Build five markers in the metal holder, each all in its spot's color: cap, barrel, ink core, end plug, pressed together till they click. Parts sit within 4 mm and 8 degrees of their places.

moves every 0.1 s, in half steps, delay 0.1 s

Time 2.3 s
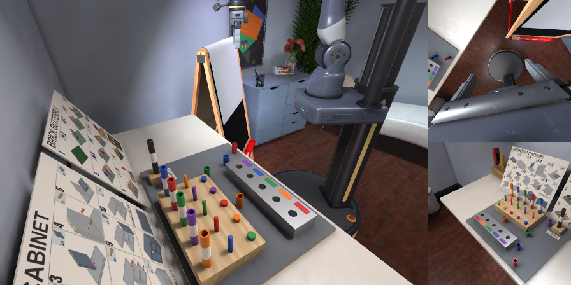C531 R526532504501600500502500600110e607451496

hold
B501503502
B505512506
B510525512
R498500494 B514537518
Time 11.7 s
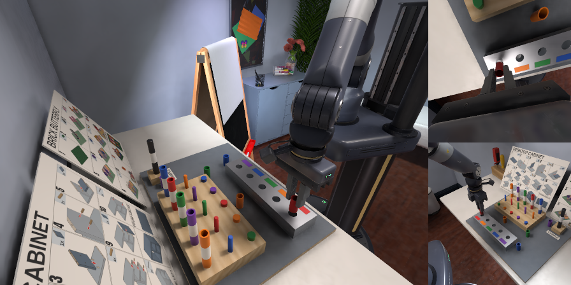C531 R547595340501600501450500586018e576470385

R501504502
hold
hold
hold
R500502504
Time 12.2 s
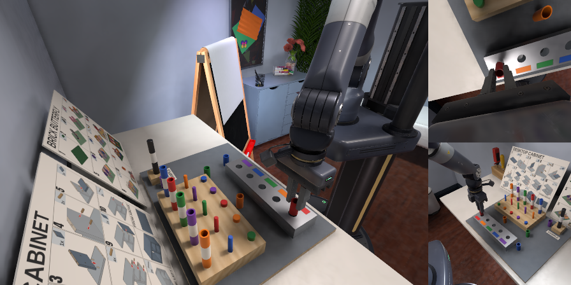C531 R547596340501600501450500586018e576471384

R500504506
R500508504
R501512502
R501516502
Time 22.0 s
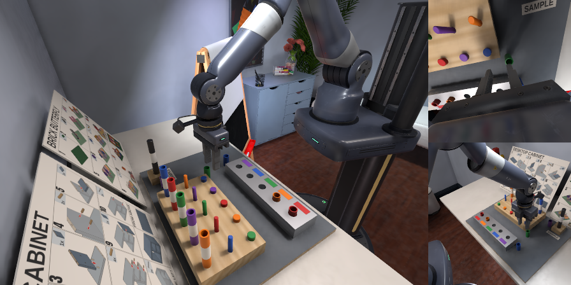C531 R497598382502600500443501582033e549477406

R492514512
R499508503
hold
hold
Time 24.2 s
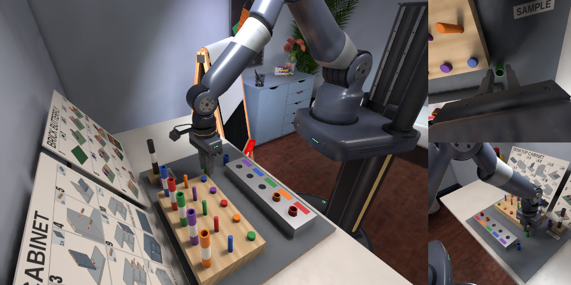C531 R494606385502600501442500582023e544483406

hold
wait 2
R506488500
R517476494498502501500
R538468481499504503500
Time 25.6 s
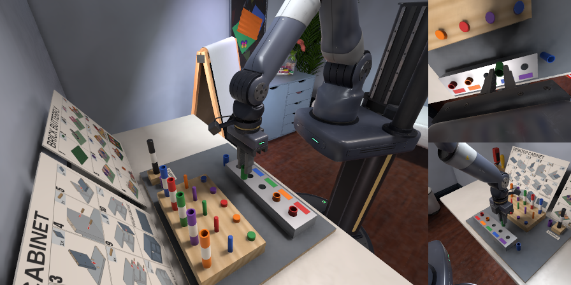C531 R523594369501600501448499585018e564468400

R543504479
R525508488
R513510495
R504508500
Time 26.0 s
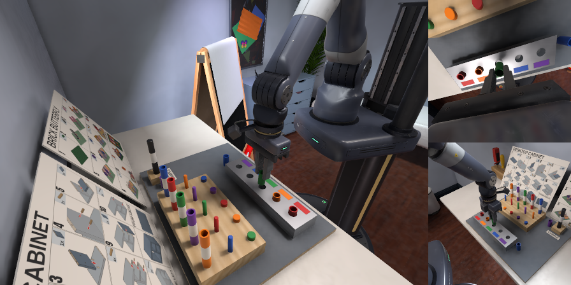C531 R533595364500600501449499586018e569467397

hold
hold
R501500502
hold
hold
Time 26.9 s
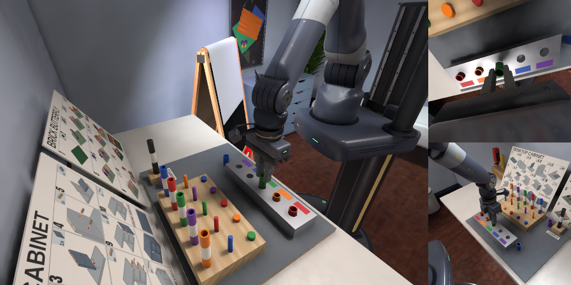C531 R533597364502600501450500586018e568468396

R501516502
R501518502
R501518502
R501516502
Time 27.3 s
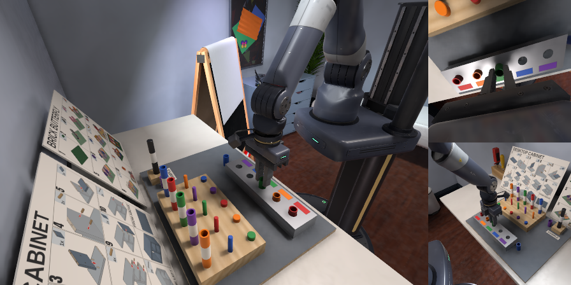C531 R533601364502600501449500586018e566470394

R501512502
R501508502
hold
hold
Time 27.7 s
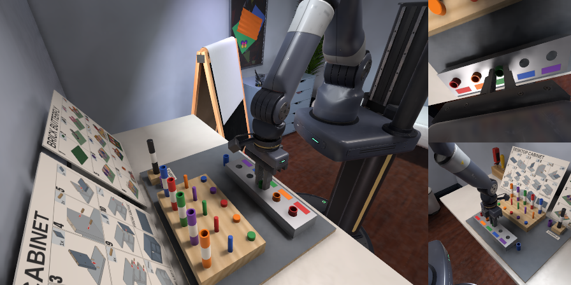C531 R533603364502600501449500586018e564472393

hold
R501498502500500500515
hold
hold
hold
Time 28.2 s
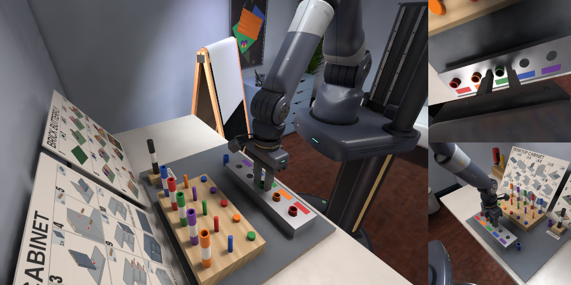C531 R533603364502600501449500586033e564472393

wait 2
R500484504501500502495
R495468510499500503500
R485450527
R474442549
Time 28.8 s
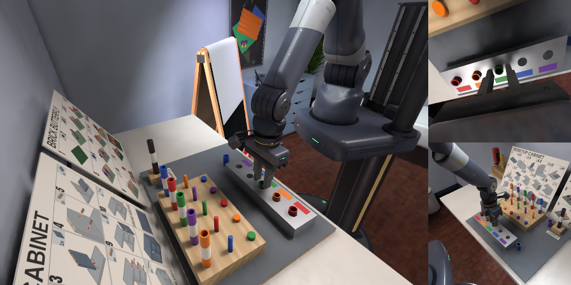C531 R533600365501600501449499586028e566470395

R461454566
R452472581
R449492589
R450506586
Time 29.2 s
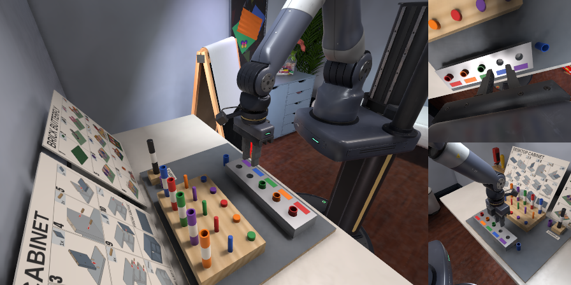C531 R524591378501600500449500586028e567464406

R452518581
R457528572
R466532556
R477532541
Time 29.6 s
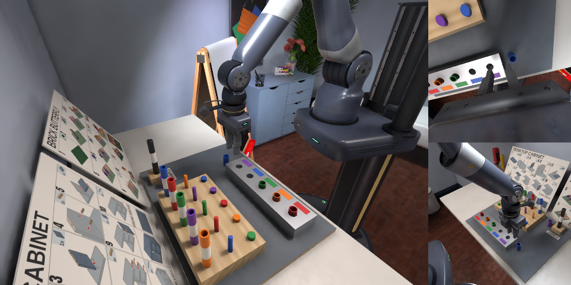C531 R514594395501600500449501586028e559467413

R488526524
R495518510
R500508504
hold
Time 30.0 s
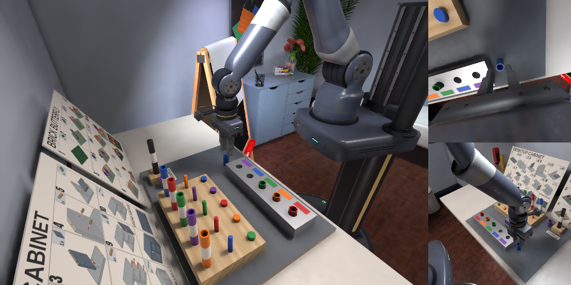C531 R510600401501600500449500586028e553470415

hold
hold
R500512500
R500524500
R500524500
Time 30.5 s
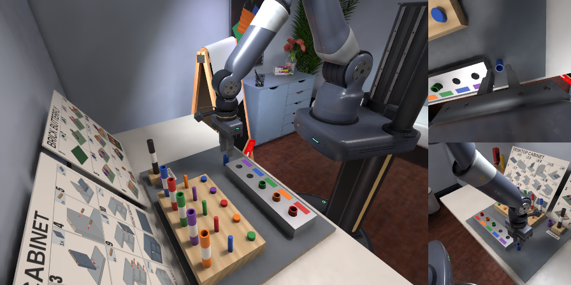C531 R510602401501600500449500586028e552471415

R500518500
R500510500
R503504501
hold
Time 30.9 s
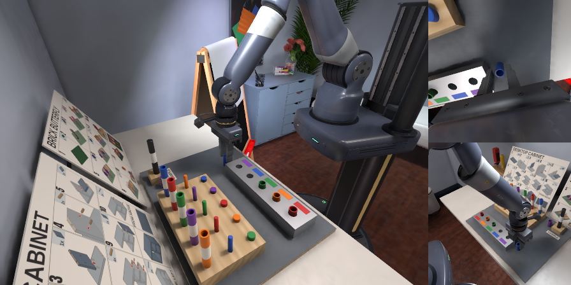C531 R510606401501600500449500586028e550474414

R501498502500500500472
R501498502
hold
hold
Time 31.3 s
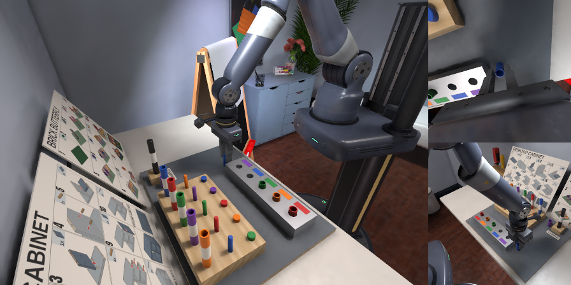C531 R510606401501600500449500586020e550474414

hold
hold
R501484502
R502466499
R509454490
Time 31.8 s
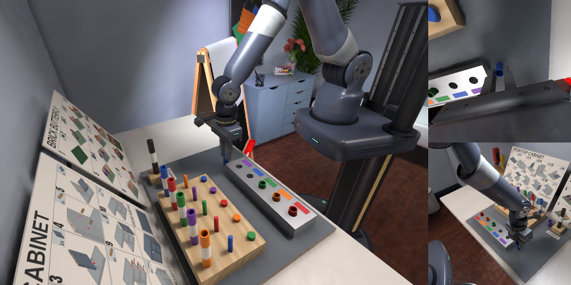C531 R510604401501600500449500586019e550473414

R517450476
R531456454
R547466433
R552478424
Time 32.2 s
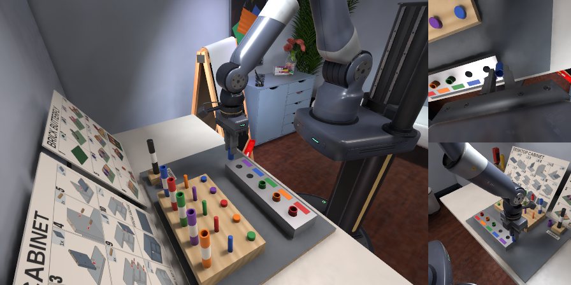C531 R515594393501600501449500586019e559467413

R548490426
R543502438
R532512455
R518516474
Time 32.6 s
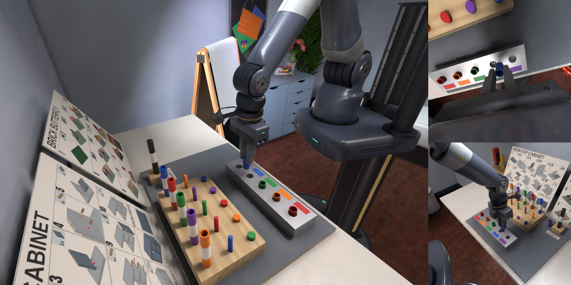C531 R525593378500600501449499586019e565465406

R506514489
R503510497
R503506501
hold
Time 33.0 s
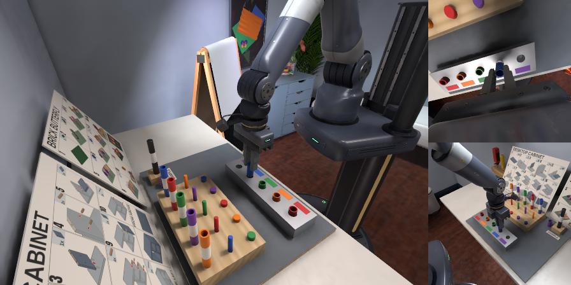C531 R526596376501600501449500586019e565467402

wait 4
R499498503
hold
hold
hold
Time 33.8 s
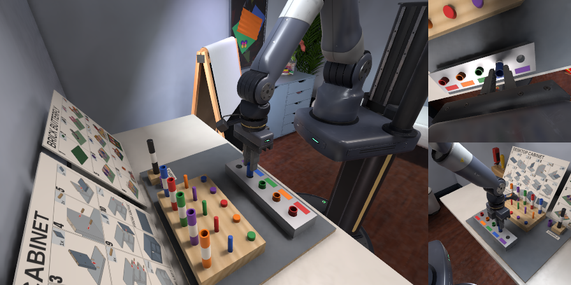C531 R526596376501600501449500586019e564467402

R501502502
R501506502
R501510502
R501512502
R501516502
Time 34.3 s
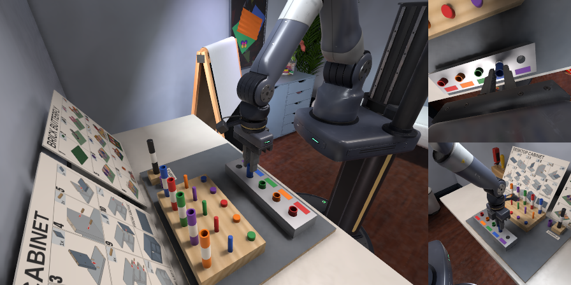C531 R526598376501600501449500586019e564468402

R503518501
R503518501
R501516502
R501512502
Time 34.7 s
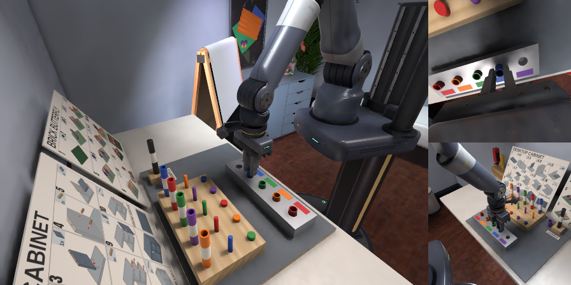C531 R526601376501600501449500586019e561470400

R501508502
hold
hold
R501498502500500500514
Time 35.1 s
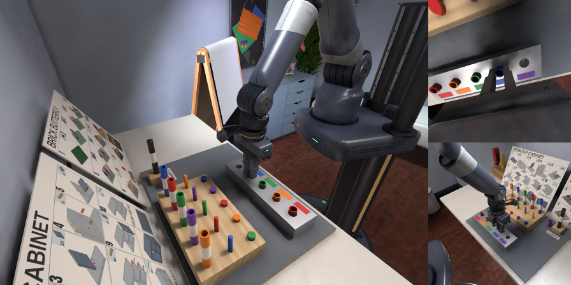C531 R526604376501600501449500586019e560471399

hold
hold
hold
hold
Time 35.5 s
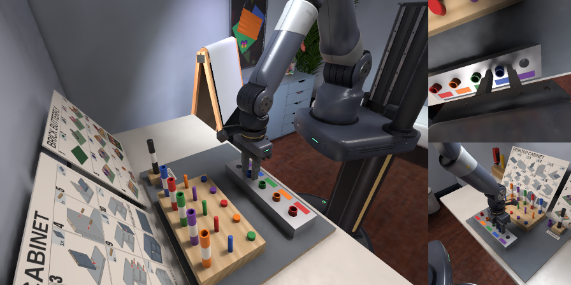C531 R526603376501600501449500586033e560471399

R501500502
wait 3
R487494494
R468490489500498500500
R440486489500484500500
R417482489500468500500
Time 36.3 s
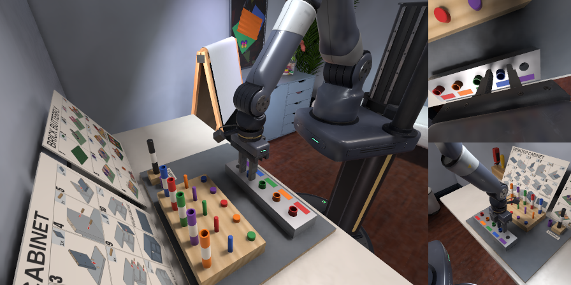C531 R523603374501600501449500586033e559472399

R403482493500452500500
R399484499500440500500
R398484503499436498500
R397486506497436499500
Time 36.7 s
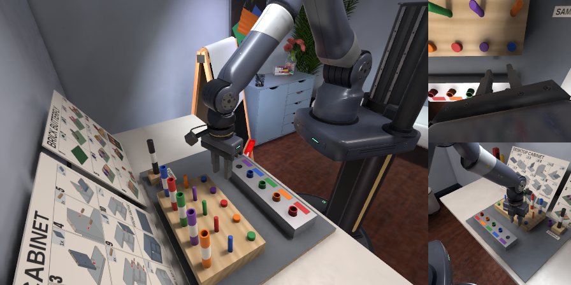C531 R502599372501600501423500564033e551478400

R399490509498436501500
R399492511500436500500
R402496512500436500500
R409500514498438501500
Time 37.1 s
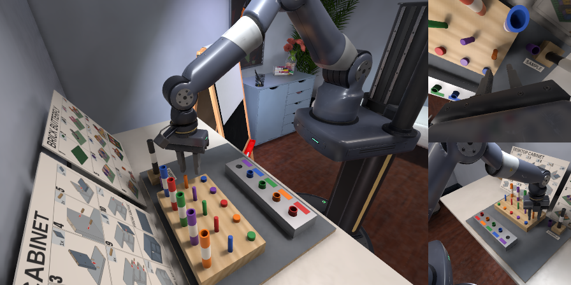C531 R480597373503600501402503521033e541489402

R427506511499452503500
R445512508499468503500
R468516506498484501500
R486514503
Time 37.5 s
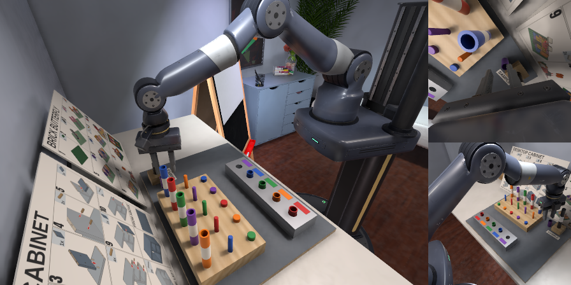C531 R463599375503600501401503484033e532502403

R498506501501500502500
R501500502501500502500
hold
hold
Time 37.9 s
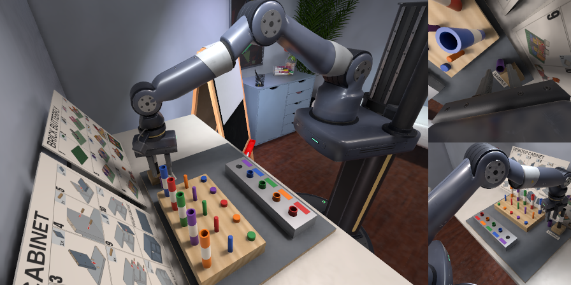C531 R461601376502600501402503482033e531505403

R502512499
R502524499499500503500
R500524500
R501518502
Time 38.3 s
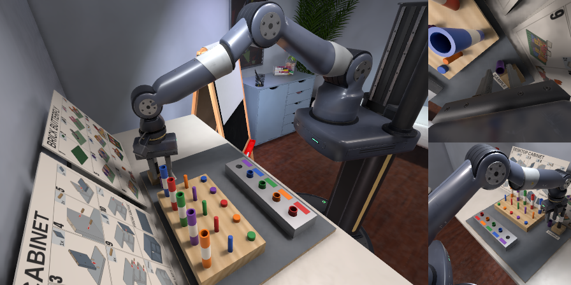C531 R461604376502600500402502482033e530506403

hold
R503502501
R501498502500500500467
hold
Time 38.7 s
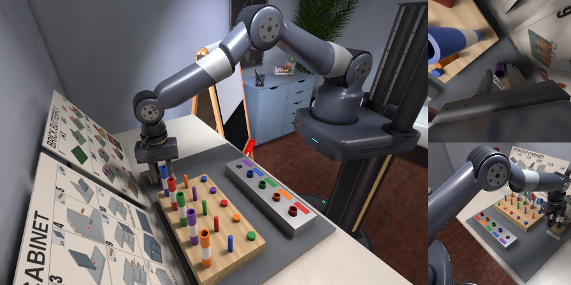C531 R461607376501600500402501482033e530507403

hold
R503498501
hold
hold
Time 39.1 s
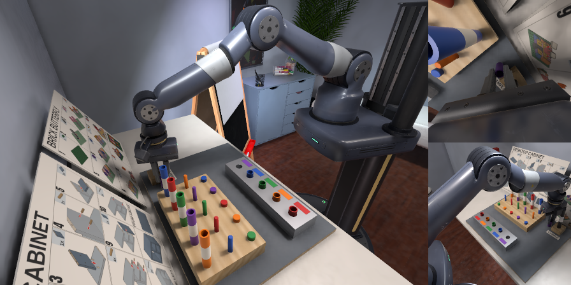C531 R461607376502600500402502482019e530507403

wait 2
R507486502
R520470503500502500500
R547456505500516500500
R571450507500534500500
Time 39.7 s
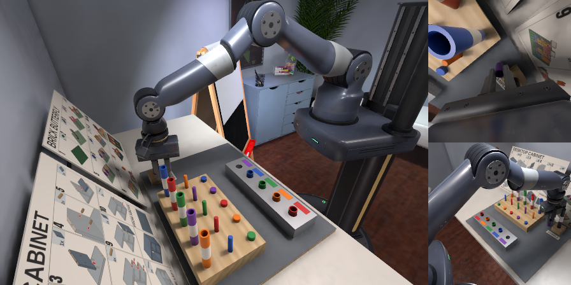C531 R463604376502600500402502483019e531504403

R586450507500548500500
R594456511500558500500
R598466514501564497500
R600472515501564497500
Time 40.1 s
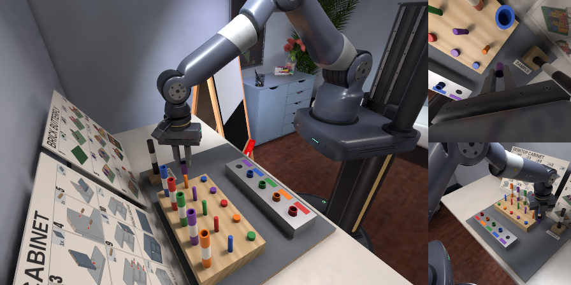C531 R480594377501600500401500516019e543485405

R602482519500564500500
R601492523500564500500
R596506527499564498500
R586516529500562500500
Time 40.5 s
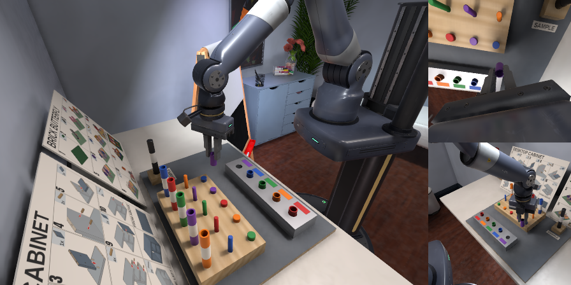C531 R502590381501600500421500561019e556471407

R568522527500548500500
R549522522500532500500
R531518514499516498500
R518512508
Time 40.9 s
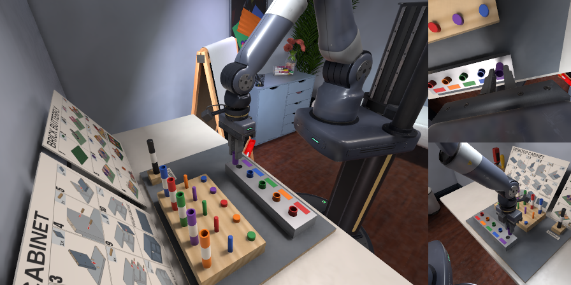C531 R517594387500600500448500585019e561467409

R507508506500500500500
R501504504
hold
hold
